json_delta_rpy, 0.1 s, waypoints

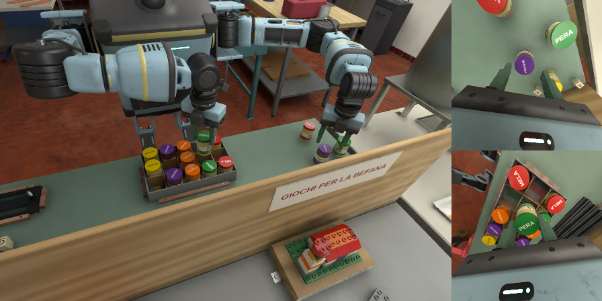R 407 56 139, 0 0 -100, 70 71 0, 45. L 508 454 97, 1 0 -100, 71 71 1, 61. Base. Camera 917 -95 631, -64 28 -72, 35 94 6

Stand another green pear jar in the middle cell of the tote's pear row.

{"right": {"position": {"x": 0.9, "y": -0.3, "z": -7.2}, "rotation": {"roll": -0.1, "pitch": 0.0, "yaw": -0.2}, "grip": 0.37}, "left": {"position": {"x": -1.8, "y": -2.1, "z": -4.5}, "rotation": {"roll": -0.2, "pitch": 0.5, "yaw": -0.2}}, "base": {"forward": 0.3, "left": -0.4, "turn_left": 0.0}}
